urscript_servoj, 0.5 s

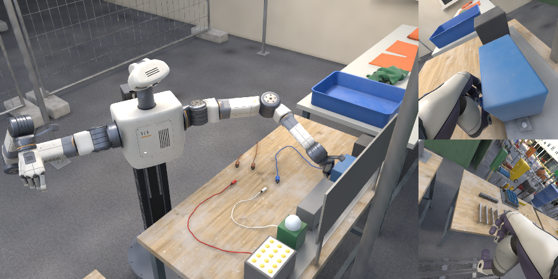R joints -54 79 108 120 99 -105 20, 315 -462 352, 0 0 -100, 100 0 0, 20, tips 17 22 106, 17 71 108, 6 44 75, -10 40 66, -22 39 59. L joints 92 78 -113 72 -121 82 -50, 438 731 33, 17 12 -98, 57 -82 0, 2, tips 10 -36 104, 18 -60 109, 6 -45 62, -10 -43 56, -22 -42 51. Torso joints 673. Base. Camera 1457 -327 1221, -75 33 -57, 42 91 -3
servoj([-0.9338, 1.3733, 1.8815, 2.0957, 1.7272, -1.8297, 0.3477]) # right
rq_move(201) # right
set_thumb([0.017, 0.022, 0.106]) # right
set_index([0.017, 0.071, 0.108]) # right
set_middle([0.006, 0.044, 0.075]) # right
set_ring([-0.010, 0.040, 0.066]) # right
set_little([-0.022, 0.039, 0.059]) # right
servoj([1.6143, 1.3683, -1.9681, 1.2562, -2.1179, 1.4339, -0.8688]) # left
rq_move(250) # left
set_thumb([0.010, -0.036, 0.104]) # left
set_index([0.018, -0.060, 0.109]) # left
set_middle([0.006, -0.045, 0.062]) # left
set_ring([-0.010, -0.043, 0.056]) # left
set_little([-0.022, -0.042, 0.051]) # left
set_torso([0.673])
set_base([0.000, 0.000, 0.0000])

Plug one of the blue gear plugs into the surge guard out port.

servoj([-0.9357, 1.3781, 1.8796, 2.0959, 1.7254, -1.8280, 0.3518]) # right
set_ring([-0.010, 0.041, 0.066]) # right
servoj([1.6161, 1.3842, -1.9670, 1.2760, -2.1390, 1.4035, -0.9111]) # left
rq_move(255) # left
set_thumb([0.020, -0.055, 0.091]) # left
set_index([0.025, -0.030, 0.086]) # left
set_ring([-0.010, -0.042, 0.056]) # left
set_little([-0.021, -0.041, 0.051]) # left
